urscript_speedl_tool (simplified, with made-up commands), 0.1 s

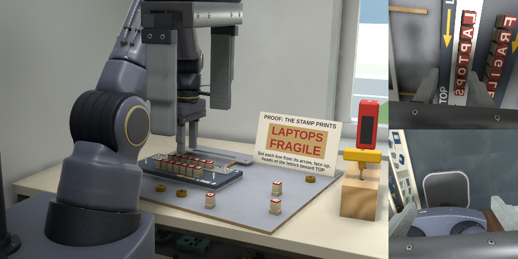R 2 89 448, 0 100 0, -43 0 -90, 110. L -16 355 1266, 0 100 0, -56 0 -83, 43. Base. Camera 427, 0 24 97, 100 -1 0

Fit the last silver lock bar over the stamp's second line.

right: speedl(in_tool([0.000, -0.004, 0.000, 0.00, 0.00, 0.00]), a=5)
right: rq_move(0)
left: speedl(in_tool([-0.021, -0.228, 0.002, 0.00, 0.00, 0.00]), a=5)
left: rq_move(155)
set_base([0.000, 0.000, 0.00])
